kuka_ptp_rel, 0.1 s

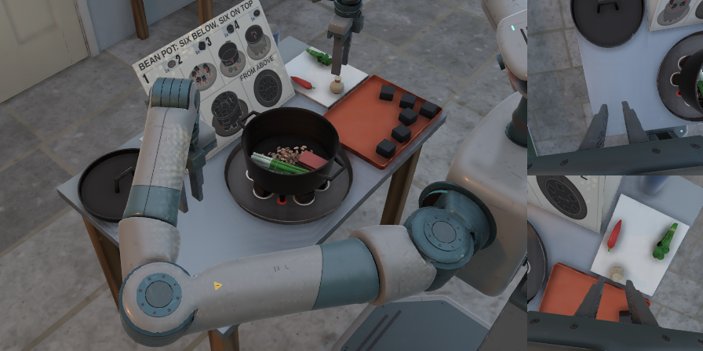R joints 101 47 -97 100 -82 89 -143, 616 -285 104, 0 1 -100, 26 -97 -1, 42. L joints 102 63 -83 114 103 -104 53, 514 363 185, 1 0 -100, -1 -100 0, 29. Torso joints 569. Base. Camera -73 797 1040, 45 -50 -74, -74 -67 0

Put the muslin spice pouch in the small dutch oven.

; hold
